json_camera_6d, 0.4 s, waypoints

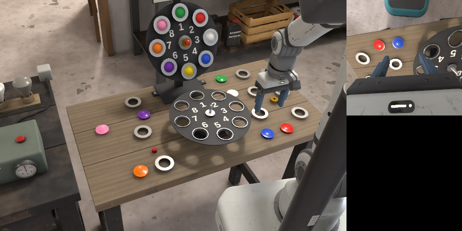R 301 -33 1084, -3 73 68, -94 20 -26, 71. Camera 847, 2 -73 -68
{"arm": {"position": [0.301, -0.033, 1.084], "rotation": [0.328, 0.652, -0.683, -0.944, 0.204, -0.259], "gripper": 0.071}}

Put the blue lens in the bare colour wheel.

{"arm": {"position": [0.322, 0.037, 1.150], "rotation": [0.401, 0.635, -0.660, -0.916, 0.258, -0.309], "gripper": 0.058}}
